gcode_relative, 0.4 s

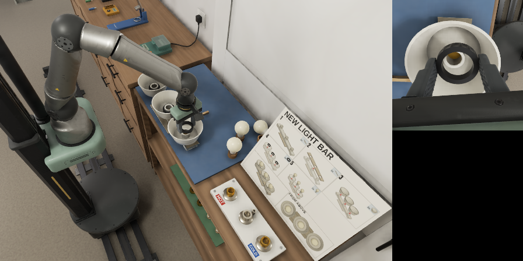R 439 -275 127, 0 2 -100, -99 -15 0, 53. Base. Camera 147 -887 953, 30 55 -78, 88 -47 1

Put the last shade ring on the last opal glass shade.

G91 G1 X3.8 Y19.8 Z-36.1 A-1.0 B0.0 C13.8 S44.4
